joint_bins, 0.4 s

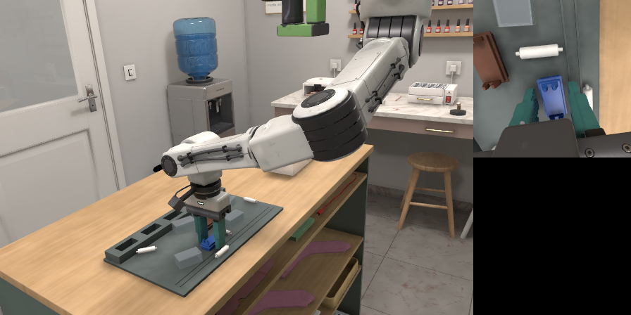R joints -113 77 109 96 -75 -73 85, 534 384 24, 0 0 -100, -95 -31 0, 40. Torso joints 527. Base. Camera -157 830 531, 74 -58 -35, -63 -77 -6

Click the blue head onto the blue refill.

128 128 128 128 128 128 128 0 128 128 128 128
